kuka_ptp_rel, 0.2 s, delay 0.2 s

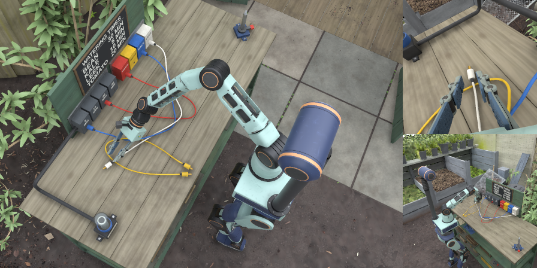R joints 18 58 31 93 43 26 -112, 631 218 70, 24 67 -70, 94 -34 0, 31. Torso joints 389. Base. Camera 65 707 1777, 15 -40 -90, -89 -46 6

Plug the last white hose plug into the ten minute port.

PTP_REL {A1 -1.06, A2 1.88, A3 0.10, A4 -1.38, A5 -0.10, A6 -0.94, A7 -0.06}
